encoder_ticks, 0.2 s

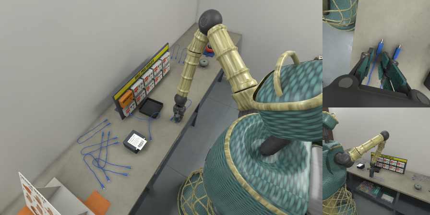R joints 128 31 4 131 -106 -20 -1, 497 -307 823, 0 5 -100, 100 -8 0, 23. Torso joints 711. Base. Camera 228 337 1912, 33 -49 -81, -86 -51 -4
3499,2401,2093,3539,840,1821,2033,23,711,0,0,2048

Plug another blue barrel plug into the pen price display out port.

3492,2407,2096,3535,828,1818,2040,23,711,0,0,2048
